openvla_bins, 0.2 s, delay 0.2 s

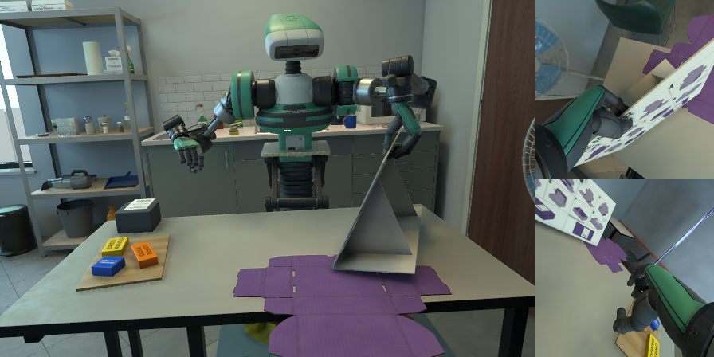R -228 -18 1147, 22 97 -4, 47 -14 -87, 30, tips 16 16 107, 16 77 108, 6 44 74, -10 40 66, -21 39 60. L 327 -67 941, -39 79 47, -76 -56 31, 0, tips 16 -39 124, 22 -51 125, 5 -50 124, -12 -48 121, -27 -49 109. Base. Camera 456, -5 -97 -25

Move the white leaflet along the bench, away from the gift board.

128 128 128 128 128 128 79 128 128 128 128 128 128 128 128 128 128 128 128 128 128 128 158 129 125 126 102 121 0 128 128 128 128 128 128 128 128 128 128 130 127 128 128 128 128 128 128
